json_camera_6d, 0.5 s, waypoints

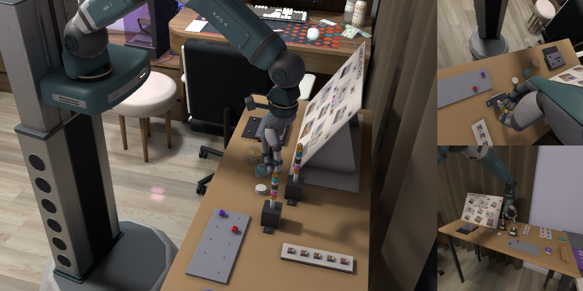R 131 53 1063, 11 99 -2, -15 3 99, 17, tips 15 31 124, 24 63 125, 6 62 125. Camera 828, 1 -81 -58
{"arm": {"position": [0.131, 0.053, 1.063], "rotation": [-0.982, 0.103, -0.156, -0.154, 0.034, 0.988], "gripper": 0.017, "thumb": [0.015, 0.031, 0.124], "index": [0.024, 0.063, 0.125], "middle": [0.006, 0.062, 0.125]}}

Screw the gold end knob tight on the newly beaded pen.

{"arm": {"position": [0.130, 0.054, 1.062], "rotation": [-0.720, 0.397, -0.568, -0.560, 0.149, 0.815], "gripper": 0.017, "thumb": [0.016, 0.031, 0.124], "index": [0.024, 0.062, 0.125], "middle": [0.006, 0.062, 0.125]}}
